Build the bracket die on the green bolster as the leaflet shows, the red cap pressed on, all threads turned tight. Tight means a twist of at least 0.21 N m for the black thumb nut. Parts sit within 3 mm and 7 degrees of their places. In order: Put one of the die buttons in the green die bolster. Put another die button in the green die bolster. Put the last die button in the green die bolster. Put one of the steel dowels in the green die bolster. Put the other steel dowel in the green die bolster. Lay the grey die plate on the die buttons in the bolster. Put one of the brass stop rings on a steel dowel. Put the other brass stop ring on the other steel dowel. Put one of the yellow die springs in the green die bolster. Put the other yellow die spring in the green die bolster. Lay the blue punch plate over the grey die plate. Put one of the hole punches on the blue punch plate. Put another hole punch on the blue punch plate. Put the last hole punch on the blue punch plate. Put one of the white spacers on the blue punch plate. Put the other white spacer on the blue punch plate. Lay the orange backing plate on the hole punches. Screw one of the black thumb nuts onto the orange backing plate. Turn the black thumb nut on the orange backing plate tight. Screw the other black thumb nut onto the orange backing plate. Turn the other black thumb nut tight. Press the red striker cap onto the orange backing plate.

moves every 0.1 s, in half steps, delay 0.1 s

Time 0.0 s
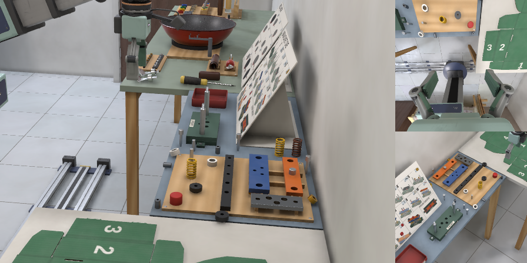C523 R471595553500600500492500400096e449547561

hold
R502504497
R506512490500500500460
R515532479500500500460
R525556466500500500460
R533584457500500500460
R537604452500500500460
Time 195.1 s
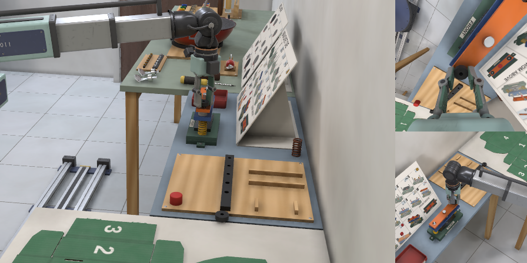C523 R511638632500600500589500546029e487583627

R499500502500656500500
R499500502500656500500
R499500502500658500500
R500500500500658500500
R502502501500658500500
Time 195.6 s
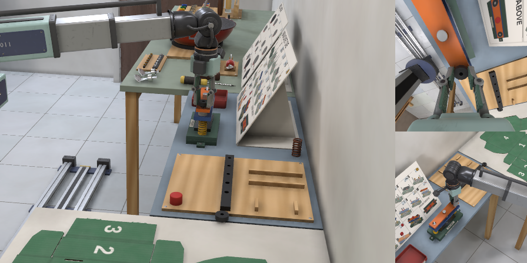C523 R511638632500600500584500446029e487583627

R502502501500656500500
R502502501500656500500
R502502501500658500500
R502502501499658502500
R502502501499658502500
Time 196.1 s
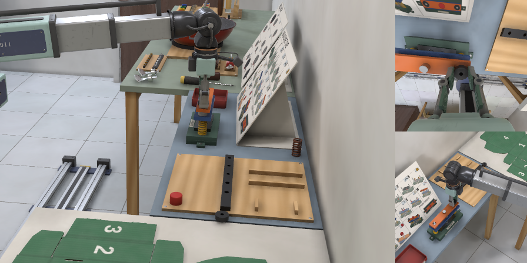C523 R511638632500600500494500400029e487583627

R502502501499656502500
R500502500500656500500
R500500500500658500500
R500500500500658500500
R500500500500658500500
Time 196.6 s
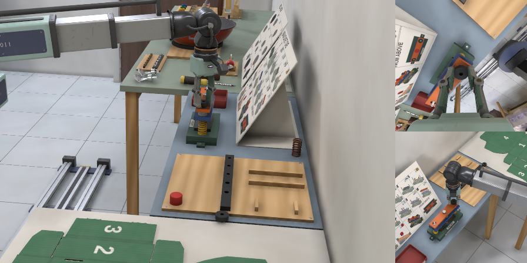C523 R511638632500600500410500456029e487583627

R500500500500656500500
R500500500500656500500
R500502500500658500500
R500502500500654500500
R500500500500620500500
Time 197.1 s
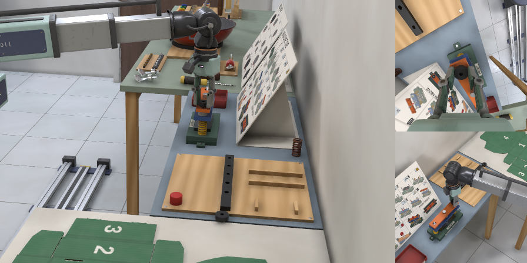C523 R511638632500600500417500556029e487583627

R500500500500574500500
hold
hold
hold
hold
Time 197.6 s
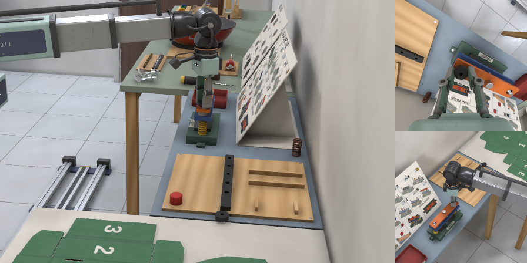C523 R511638632500600500457500591029e487583627

R500500500500500500510
hold
hold
hold
R500500500500496500500
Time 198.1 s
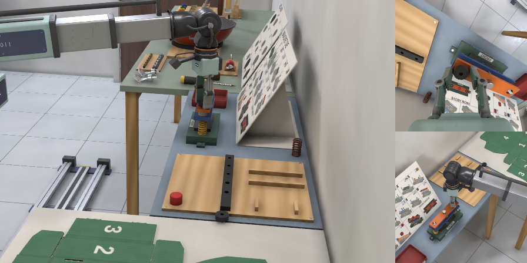C523 R511638632500600500458500591039e487583627

R500500500500462500500
R500500500500416500500
R500500500500376500500
R500500500500354500500
R500500500500346500500
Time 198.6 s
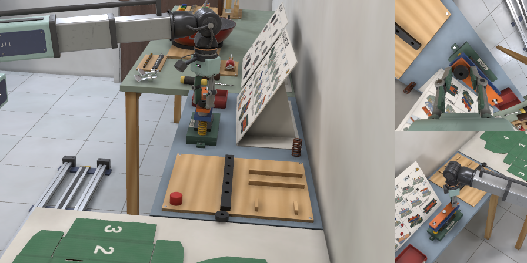C523 R511638632500600500424500565039e487583627

R500500500500344500500
R500500500500344500500
R500500500500344500500
R500500500499344502500
R500500500499344502500
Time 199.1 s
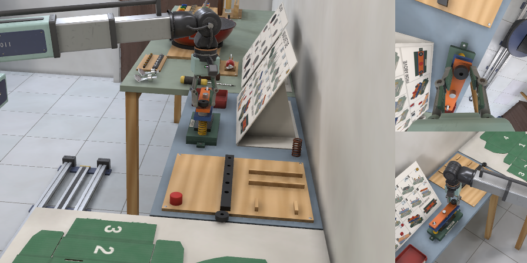C523 R511638632500600500406500466039e487583627

R500500500500342500500
R500500500500342500500
R500500500500342500500
R500500500500344500500
R500500500500344500500
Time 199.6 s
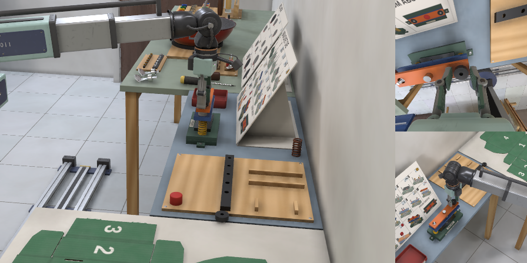C523 R511638632500600500484500401039e487583627

R500500500500344500500
R500500500500342500500
R500500500500342500500
R500500500500342500500
R500500500500344500500
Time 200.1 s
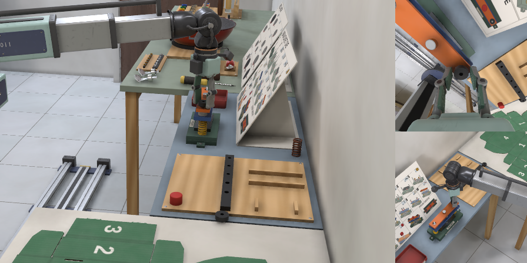C523 R511638632500600500578500437039e487583627

R500500500500344500500
R500500500500344500500
R500500500500344500500
R500500500500342500500
R500500500500342500500
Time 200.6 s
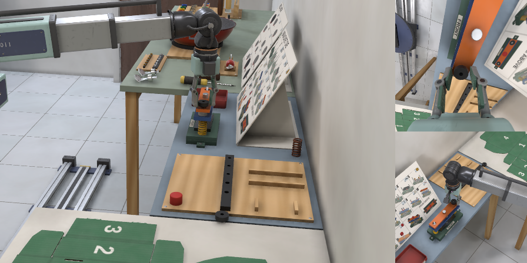C523 R511638632500600500593500537039e487583627

R500500500500346500483
R500500500500382500500
R500500500500428500500
hold
R500500500500492500500
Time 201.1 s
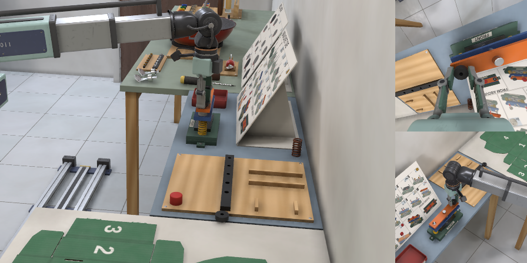C523 R511638632500600500537500593030e487583627

R500500500500534500500
R500502500500582500500
R500502500500624500500
R500502500500646500500
R500502500500654500500
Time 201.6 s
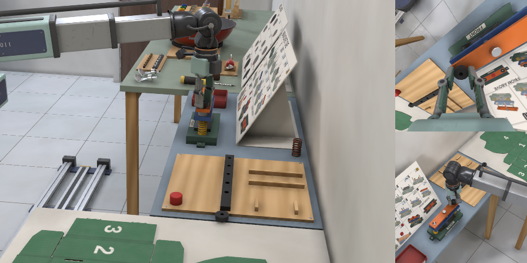C523 R511638632500600500570500571030e487583627

R500502500500656500500
R500502500500656500500
R500502500500656500500
R500502500500656500500
R500502500500658500500
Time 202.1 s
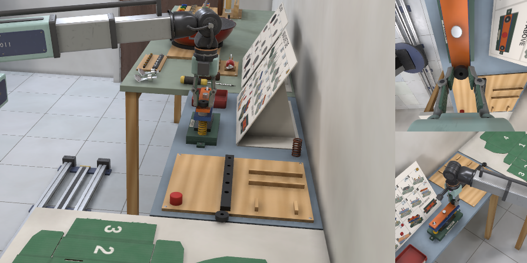C523 R511638632500600500597500475030e487583627

R500502500500658500500
R500502500500658500500
R500502500500658500500
R500502500500656500500
R500502500500656500500
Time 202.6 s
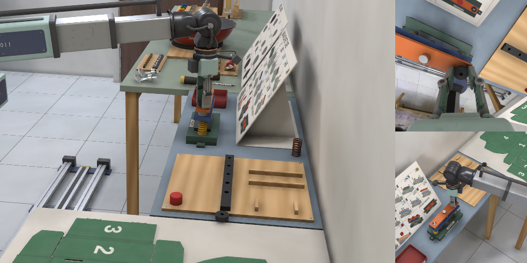C523 R511638632500600500525500403030e487583627

R500502500500656500500
R500502500500658500500
R500502500500658500500
R500502500500658500500
R500502500500658500500
